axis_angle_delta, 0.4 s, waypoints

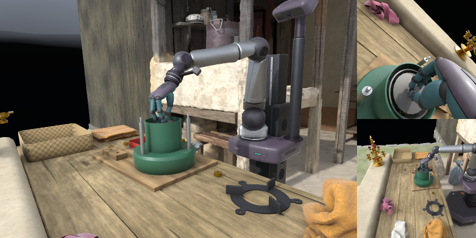R 609 -18 183, 3 1 -100, 100 3 3, 4, tips 15 36 124, 24 52 125, 5 59 125, -10 43 56, -22 41 51. Base. Camera 1136 675 347, -64 -74 -19, -75 66 -4

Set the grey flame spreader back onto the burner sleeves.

rotation: -0.15 0.99 0.01 0.6; gripper: 0.6; thumb: 0.0 -0.2 0.0; index: 0.0 0.2 0.0; middle: 0.0 0.2 0.0; ring: 0.0 0.0 0.0; little: 0.0 0.0 0.0
base: 0.0 0.0 0.0
